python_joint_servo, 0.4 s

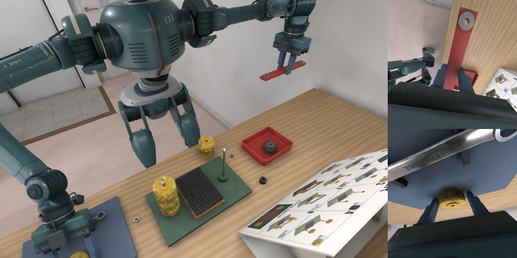R joints 90 68 -123 97 -136 32 -113, 535 -414 25, 60 -6 -80, 10 100 0, 67. L joints 96 89 -83 118 -84 102 123, 337 413 227, -1 0 -100, 100 6 -1, 28. Torso joints 372. Base. Camera 804 -205 571, -68 32 -66, 48 88 -6
right.servo_j([1.570, 1.181, -2.155, 1.685, -2.382, 0.564, -1.969])
right.gripper.move(0.067)
left.servo_j([1.681, 1.561, -1.448, 2.060, -1.459, 1.782, 2.142])
left.gripper.move(0.028)
torso.move(0.372)
base.move(0.000, 0.000, 0.000)

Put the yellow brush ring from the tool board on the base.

right.servo_j([1.569, 1.184, -2.154, 1.687, -2.383, 0.563, -1.971])
right.gripper.move(0.016)
left.servo_j([1.682, 1.560, -1.447, 2.060, -1.458, 1.784, 2.142])
left.gripper.move(0.000)
